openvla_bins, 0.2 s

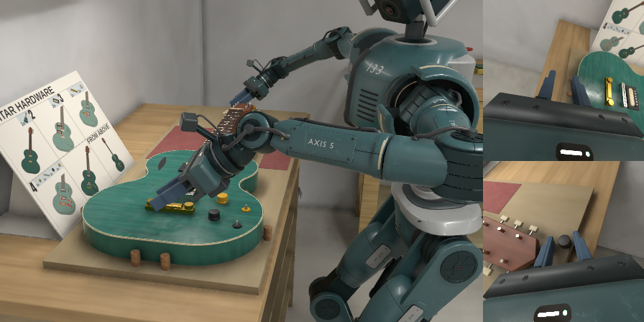R -23 -205 1958, -78 63 -2, -32 -37 87, 36. L -135 62 918, -79 51 34, 15 -39 91, 31. Base. Camera 616, 1 -92 -39

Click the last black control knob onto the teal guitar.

129 128 128 126 128 127 0 128 128 128 128 128 128 71 128 128 128
